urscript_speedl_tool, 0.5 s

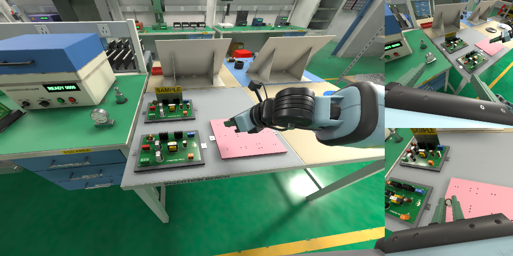R 136 318 345, -38 72 57, 83 0 55, 15. L -423 133 145, 44 52 73, 81 13 -58, 110. Base. Head -3 45. Camera 419, 0 71 70, 100 0 0

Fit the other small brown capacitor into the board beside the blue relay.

speedl(in_tool([0.033, -0.206, 0.077, 0.95, -0.01, -1.00]), a=5) # right
rq_move(255) # right
speedl(in_tool([0.000, 0.000, 0.000, 0.00, 0.00, 0.00]), a=5) # left
rq_move(0) # left
set_base([0.000, 0.000, 0.000])
set_head([0.00, 0.00])
